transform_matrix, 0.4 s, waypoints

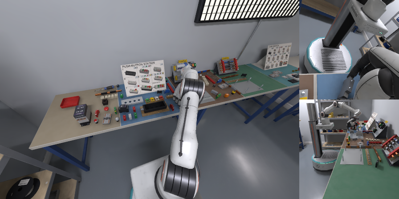R 531 -338 882, 1 0 -100, -77 63 -1, 30, tips 21 31 177, 21 103 178, 9 61 94, -14 57 84, -30 58 75. Base. Head -19 45. Camera 19 128 1588, 67 -23 -71, -32 -95 0
matrix: -0.635 -0.773 0.009 0.531 -0.773 0.635 -0.004 -0.338 -0.002 -0.009 -1.000 0.882; gripper: 0.030; thumb: 0.021 0.031 0.177; index: 0.021 0.103 0.178; middle: 0.009 0.061 0.094; ring: -0.014 0.057 0.084; little: -0.030 0.058 0.075
base: 0.000 0.000 0.000
head: -0.329 0.784

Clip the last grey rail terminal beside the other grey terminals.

matrix: -0.530 -0.848 0.003 0.530 -0.848 0.530 0.000 -0.343 -0.002 -0.003 -1.000 0.970; gripper: 0.015; thumb: 0.022 0.042 0.175; index: 0.022 0.091 0.176; middle: 0.009 0.063 0.089; ring: -0.015 0.060 0.079; little: -0.031 0.060 0.072
head: -0.327 0.784
